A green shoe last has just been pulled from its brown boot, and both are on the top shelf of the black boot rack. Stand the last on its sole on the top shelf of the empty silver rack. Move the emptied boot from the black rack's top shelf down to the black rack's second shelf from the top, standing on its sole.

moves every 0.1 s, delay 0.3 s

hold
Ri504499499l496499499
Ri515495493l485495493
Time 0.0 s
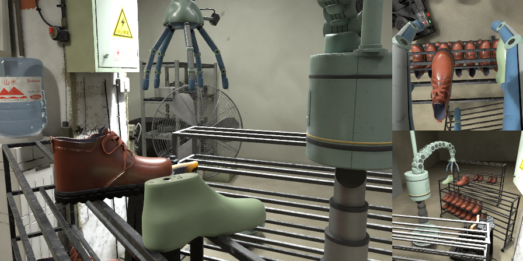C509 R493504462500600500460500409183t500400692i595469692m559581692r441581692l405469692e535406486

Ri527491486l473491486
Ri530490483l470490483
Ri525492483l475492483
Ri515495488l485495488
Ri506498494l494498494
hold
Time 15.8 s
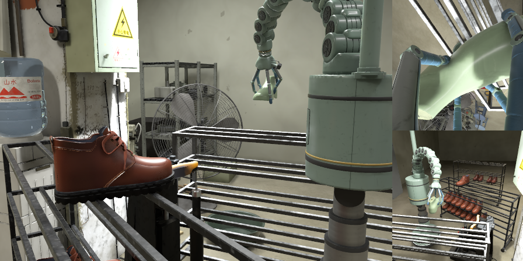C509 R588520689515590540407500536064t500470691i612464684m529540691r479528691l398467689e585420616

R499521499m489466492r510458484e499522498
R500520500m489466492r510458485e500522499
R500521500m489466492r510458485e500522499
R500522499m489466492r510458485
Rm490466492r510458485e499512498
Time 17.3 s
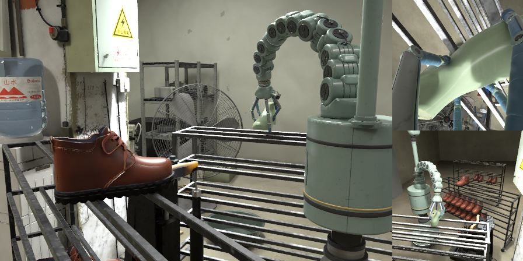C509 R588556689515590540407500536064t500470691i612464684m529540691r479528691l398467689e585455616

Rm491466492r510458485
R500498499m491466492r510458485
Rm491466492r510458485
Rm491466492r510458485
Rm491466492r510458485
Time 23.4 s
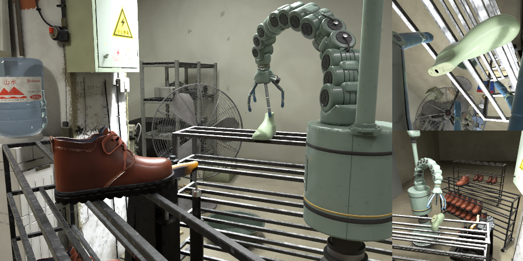C509 R585537682515590540407500536149t500421691i638455665m549568692r454564692l362455665e585444605

R461496489496502509500
R452495487495502511500
R448494487495502511500
R449495485494502512500
R449496483493502512500
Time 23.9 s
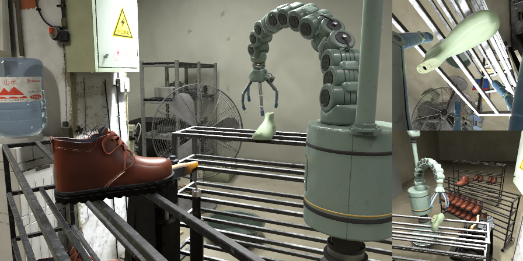C509 R577536680510592537407495538146t500421691i638455665m547564692r454564692l362455665e583443604

R449496483494502512500
R450497481493503512500
R451495478493502511500
R451496476493502511500
R453497473492502510500
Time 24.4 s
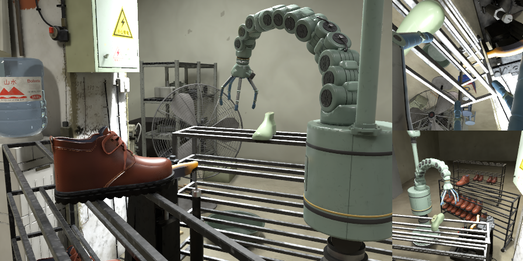C509 R546533670491596526412480544146t500421691i638455665m547564692r454564692l362455665e577443605

R455498472491502510500
R456498470491502510500
R457497467492502509500
R459497465491502508500
R461497463491501508500
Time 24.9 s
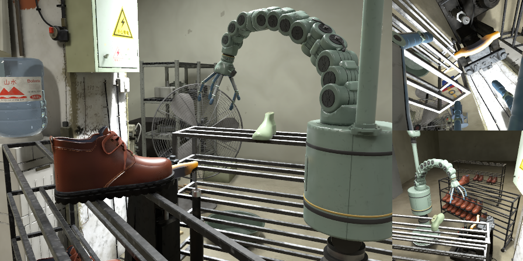C509 R520531655475596513419472551146t500421691i638455665m547564692r454564692l362455665e570444604

R462498462491501508500
R464498460490501507500
R466500459490501506500
R468499457490502506500
R469499455490502505500
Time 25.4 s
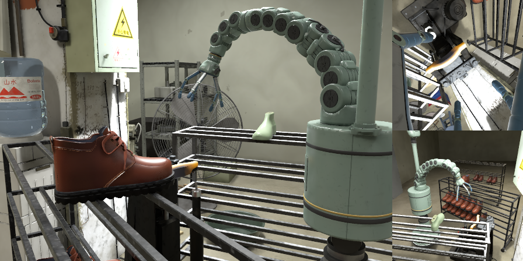C509 R499530637463593501424469558146t500421691i638455665m547564692r454564692l362455665e563445600

R471500455490502505500
R473500454491502505500
R477499451491502504500
R480500449491501503500
R481500449491502503500
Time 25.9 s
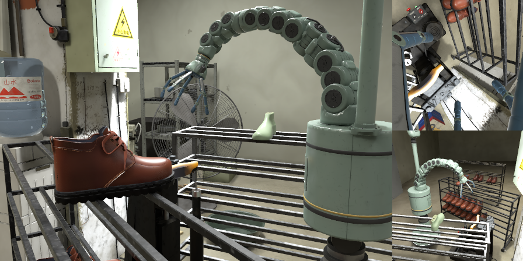C509 R481529613454588486429474566146t500421691i638455665m547564692r454564692l362455665e557446593

R484500447491502502500e490498470
R487500446492502501500e491498468
R489499447493502501500
R493501447492502500500
R494501445492502500500
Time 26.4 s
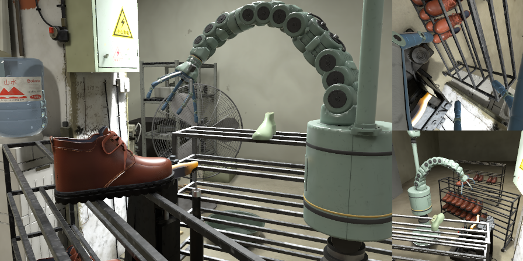C509 R469529583447581473434481573146t500421691i638455665m547564692r454564692l362455665e552444580

R496501444493502499500
R497501444495502499500
R499501445495503499500
R502501444495503499500
R502500444496503500500e503496459
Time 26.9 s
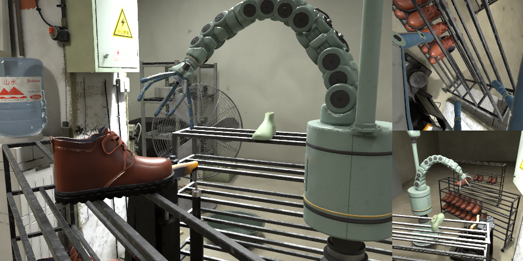C509 R465528553445576465438491578146t500421691i638455665m547564692r454564692l362455665e549442563

R505503444497503499500
R506502445498503499500
R507502445499503499500
R508501444499503499500
R510502444500504498500
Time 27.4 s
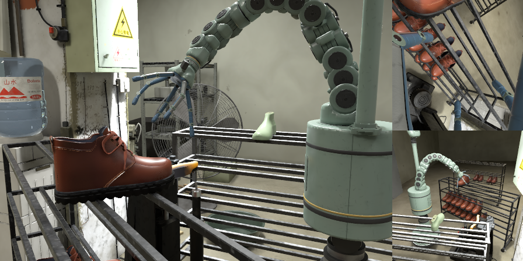C509 R466529523444573462442498582146t500421691i638455665m547564692r454564692l362455665e551440542

R512504444500504498500
R512503446501504499500
R513502449501504499500
R511501456501504499500
R508501467
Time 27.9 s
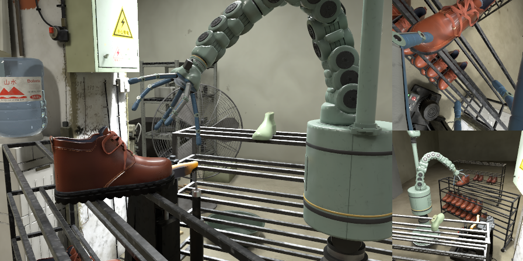C509 R470530497443574464448501585146t500421691i638455665m547564692r454564692l362455665e556439519

R505501480501501500500
R502500492
R500499498500500500500
R500500501
hold
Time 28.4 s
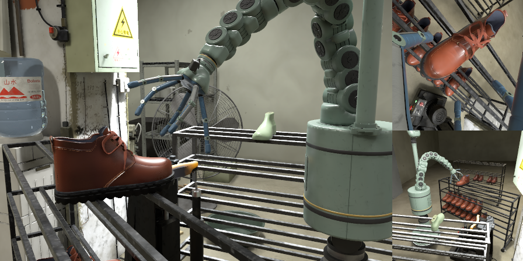C509 R476532474442576469453500588146t500421691i638455665m547564692r454564692l362455665e564441500

R498505499
R492513497e489510498
R487524493e481516498
R483533491500499500500e472522500
R481537490e469525501
